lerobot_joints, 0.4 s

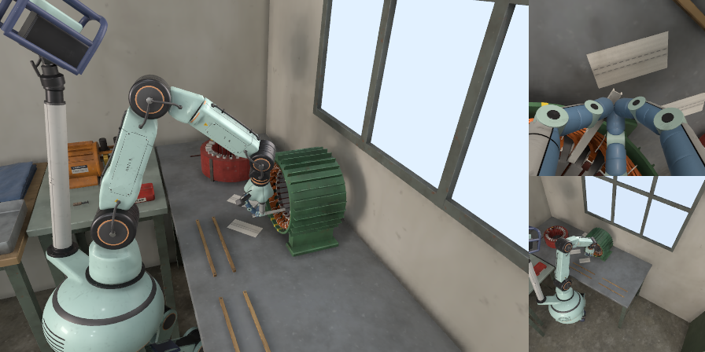R joints 41 7 113 29 55 -115, 349 -209 89, 18 21 -96, 52 81 28, 0, tips 0 -13 145, 7 2 146, -4 1 147. Torso joints 143. Base. Camera -467 -828 810, 70 51 -50, 60 -80 2
{"j1.pos": 41.0, "j2.pos": 6.8, "j3.pos": 113.2, "j4.pos": 29.2, "j5.pos": 55.2, "j6.pos": -115.0, "grip.pos": 0, "thumb_x.pos": 0.0, "thumb_y.pos": -12.7, "thumb_z.pos": 145.4, "index_x.pos": 6.9, "index_y.pos": 1.7, "index_z.pos": 145.8, "middle_x.pos": -4.4, "middle_y.pos": 1.2, "middle_z.pos": 146.6, "t1.pos": 142.7, "forward.pos": 0.0, "left.pos": 0.0, "turn_left.pos": 0.0}

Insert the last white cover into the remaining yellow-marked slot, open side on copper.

{"j1.pos": 40.5, "j2.pos": 8.8, "j3.pos": 111.0, "j4.pos": 30.3, "j5.pos": 53.0, "j6.pos": -115.2, "grip.pos": 0, "thumb_x.pos": 0.0, "thumb_y.pos": -8.0, "thumb_z.pos": 143.1, "index_x.pos": -3.2, "index_y.pos": -1.4, "index_z.pos": 140.4, "middle_x.pos": 7.0, "middle_y.pos": -4.5, "middle_z.pos": 139.4, "t1.pos": 142.7, "forward.pos": -0.1, "left.pos": -0.1, "turn_left.pos": 0.0}
